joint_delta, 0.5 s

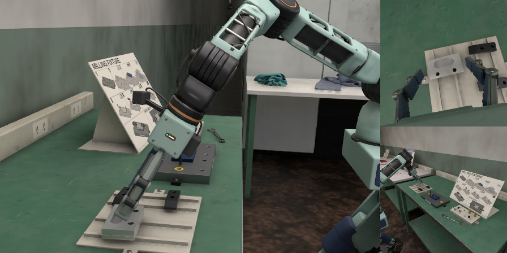R joints -10 60 60 80 -84 63 -96, 596 410 72, 50 3 -87, 6 -100 0, 109. Torso joints 321. Base. Camera 413 1092 387, 11 -96 -25, -99 -12 3

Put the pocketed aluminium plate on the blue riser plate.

R493514478510479481524500 B500500500
